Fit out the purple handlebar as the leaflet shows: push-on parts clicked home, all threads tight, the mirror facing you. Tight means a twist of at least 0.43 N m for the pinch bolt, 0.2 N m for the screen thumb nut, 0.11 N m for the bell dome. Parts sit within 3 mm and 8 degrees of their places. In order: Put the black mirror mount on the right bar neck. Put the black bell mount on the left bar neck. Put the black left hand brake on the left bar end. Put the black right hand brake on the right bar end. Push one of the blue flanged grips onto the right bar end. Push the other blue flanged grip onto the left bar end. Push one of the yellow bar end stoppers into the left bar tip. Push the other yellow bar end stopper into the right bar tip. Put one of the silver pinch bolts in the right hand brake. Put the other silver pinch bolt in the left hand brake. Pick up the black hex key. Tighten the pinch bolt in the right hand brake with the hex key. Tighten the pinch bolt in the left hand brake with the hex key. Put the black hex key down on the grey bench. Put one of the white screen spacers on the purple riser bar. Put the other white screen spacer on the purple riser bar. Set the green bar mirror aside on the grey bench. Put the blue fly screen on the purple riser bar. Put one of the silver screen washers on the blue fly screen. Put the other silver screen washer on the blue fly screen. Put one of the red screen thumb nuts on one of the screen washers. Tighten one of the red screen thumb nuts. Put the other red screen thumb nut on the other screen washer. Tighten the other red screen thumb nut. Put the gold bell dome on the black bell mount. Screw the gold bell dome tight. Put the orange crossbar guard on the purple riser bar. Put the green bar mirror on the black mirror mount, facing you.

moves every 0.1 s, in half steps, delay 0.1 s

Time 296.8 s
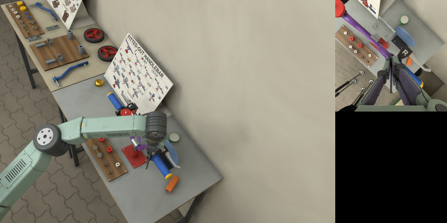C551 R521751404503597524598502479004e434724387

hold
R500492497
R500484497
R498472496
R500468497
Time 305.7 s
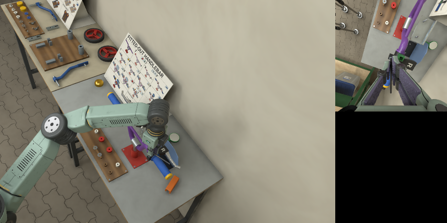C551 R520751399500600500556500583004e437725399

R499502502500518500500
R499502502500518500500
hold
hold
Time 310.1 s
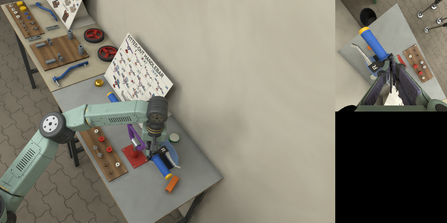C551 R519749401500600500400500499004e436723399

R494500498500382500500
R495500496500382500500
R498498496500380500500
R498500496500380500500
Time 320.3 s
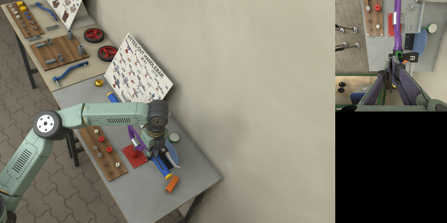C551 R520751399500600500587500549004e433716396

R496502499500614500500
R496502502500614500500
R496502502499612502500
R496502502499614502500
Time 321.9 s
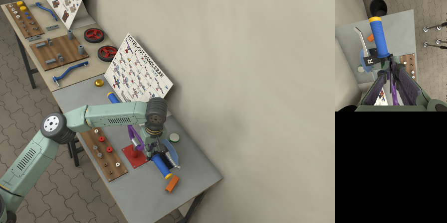C551 R519751401500600500405500470004e436726401

R503500500500568500500
R501500498500526500500
hold
hold
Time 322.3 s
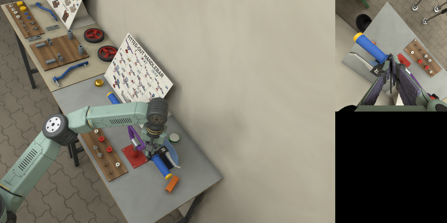C551 R519751401500600500402500520004e437728401

R500496500498494499500
R500492500498480499500
R498490499500444500500
R496494499500408500500
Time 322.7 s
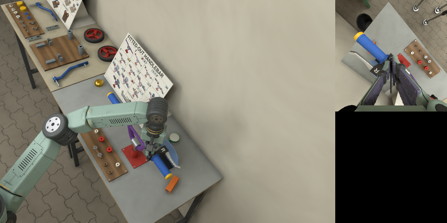C551 R519751401500600500401500514004e437727401

R494498500500392500500
R494500500500386500500
R497500497500384500500
R497500495500386500500
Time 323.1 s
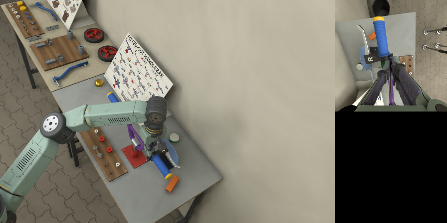C551 R518750401500600500417500444004e435725400

R497498495500386500500
R498500496500386500500
R501500496500388500500
R501500496500388500500
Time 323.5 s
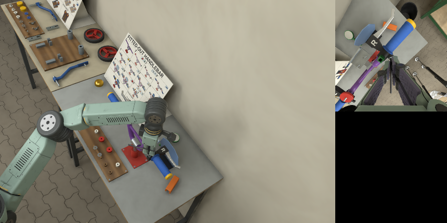C551 R518750400500600500476500403004e434722400

R501498496500386500500
R501498496500384500500
R503500497500386500500
R504500498500386500500
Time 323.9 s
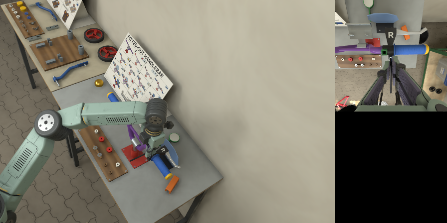C551 R518750399500600500564500423004e433718398

R505500497500384500500e501490493
R506500500500386500500e504498495
R506500500500386500500
R504500501500386500500e504502498
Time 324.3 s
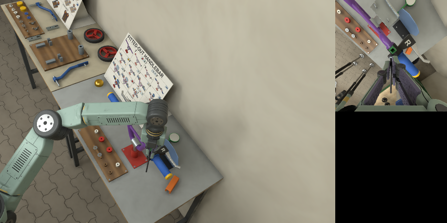C551 R519750399500600500600500497004e433716396

R504498501500388500500
R505500504500394500500
R503500503500434500500e501496496
hold
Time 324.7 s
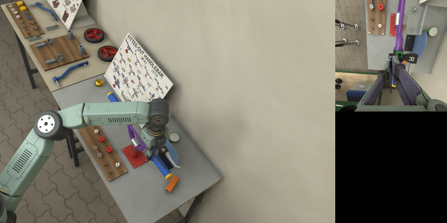C551 R520750399500600500571500570004e434715395

R500502500500496500500
hold
hold
R500502500
R500504500
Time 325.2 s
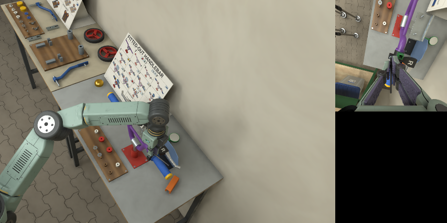C551 R520750399500600500562500578004e434715395

R499506502
R499506502500506500500
R500504500500510500500
R501502498500508500500
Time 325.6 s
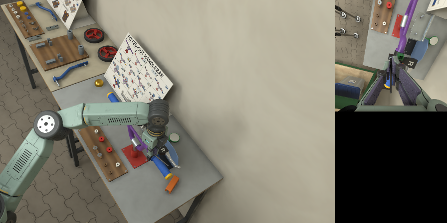C551 R520751399500600500564500577004e434715396

R500502500
hold
R500502500
R500502500500508500500
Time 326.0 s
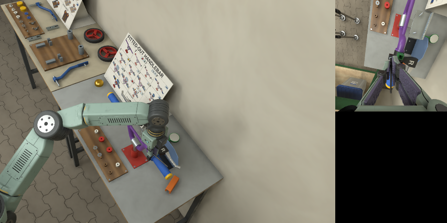C551 R520751399500600500566500575004e434715396

R498502499500546500500
R497502497500586500500
R497502497500608500500
R496502499500610500500
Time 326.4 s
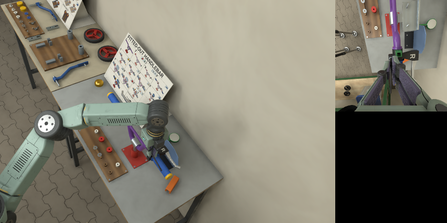C551 R520751399500600500591500541004e434717397

R496502499500612500500
R494502500500614500500
R496502502500610500500
R496502502499612502500
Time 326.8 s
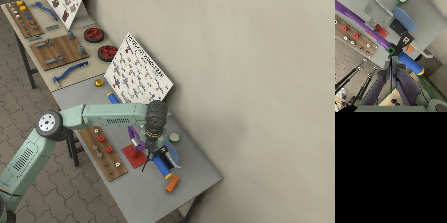C551 R519751399500600501596500470004e433720399

R497502503499612502500
R497502503500612500500
R499502504498612499500
R499502504500612500500
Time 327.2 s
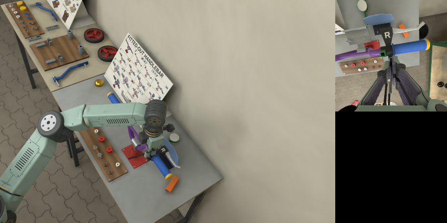C551 R518751399500600501533501406004e434723400

R500502506500610500500
R502502504500610500500
R503502505499612502500
R505502504500610500500e504500498
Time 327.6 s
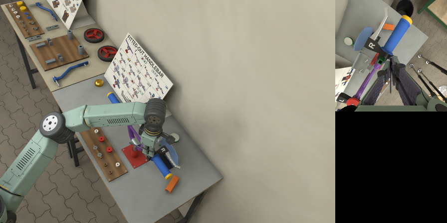C551 R518751400500600500463500407004e435726401

R503502503500612500500
R504500501500610500500
R504500501500610500500
R506500500500604500500
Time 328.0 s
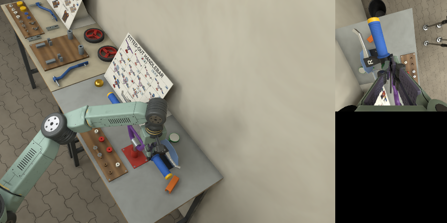C551 R519751401500600500404500474004e436727401

R503500500500566500500
hold
hold
hold
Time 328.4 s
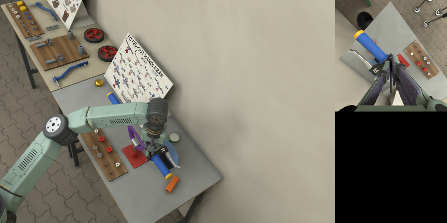C551 R519751401500600500401500513004e437728401

R500500500500510500500
R501500498500518500500
R501500498500514500500
hold
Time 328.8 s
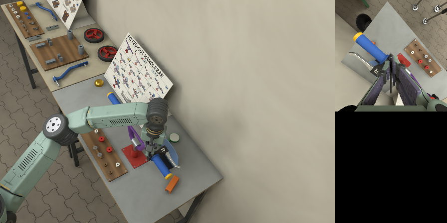C551 R519751401500600500402500521004e437728401

R500500500
hold
R500500500498502499500
R500500500498510499500e496488499
R501500498500518500500e491480495
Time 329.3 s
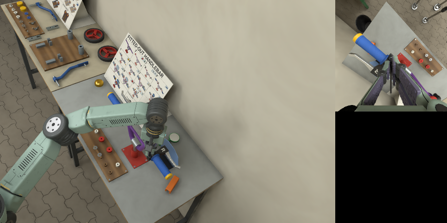C551 R519751401500600500403500523004e437728401

hold
R500500500500504500500
R500500500
hold
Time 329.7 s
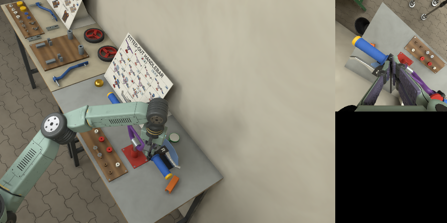C551 R519751401500600500405500530004e436726400

R501500498500502500500
R501500498500510500500
R501500498500518500500
hold
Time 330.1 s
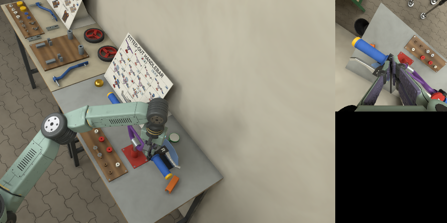C551 R519751401500600500406500534004e436726400

hold
R500500500
hold
R500500500498502499500
R500500500500510500500
R501500498500518500500
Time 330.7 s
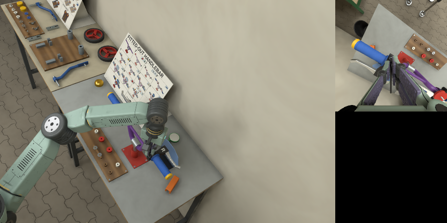C551 R519751401500600500407500538004e436726400

R501500498500514500500
hold
hold
R500500500500510500500
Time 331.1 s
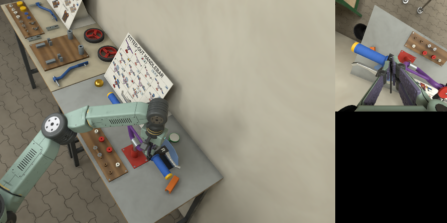C551 R520751401500600500411500546004e437726400

R501500498500518500500
hold
R500500500500504500500
hold
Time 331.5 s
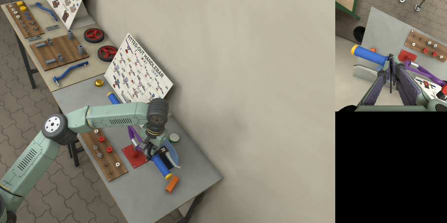C551 R520752401500600501415500553004e437726400

hold
R500500500497510500500
R501500498497518500500
R501500498500514500500
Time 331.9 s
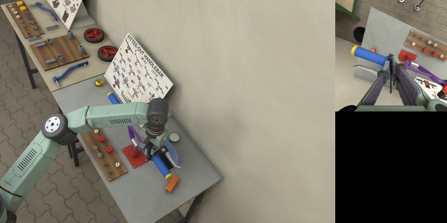C551 R520752401500600500417500556004e437727400

hold
hold
R500500500500510500500
R501500498500518500500
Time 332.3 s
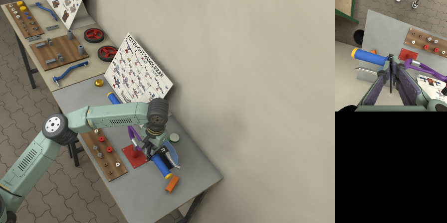C551 R520752401500600500421500561004e437727400

R501500498500514500500
hold
R500500500
hold
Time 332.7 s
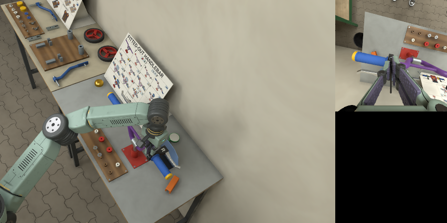C551 R520752401500600500426500568004e437727400

R500500500498502499500
R500500500498510499500
R501500498500516500500
R501500498500512500500
hold
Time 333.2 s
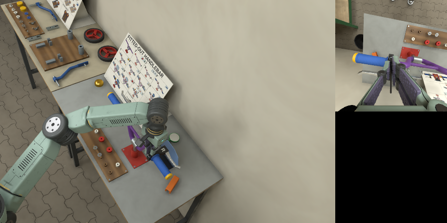C551 R520752401500600500431500572004e437727400

hold
R500500500500510500500
R501500498500518500500
R501500498500514500500
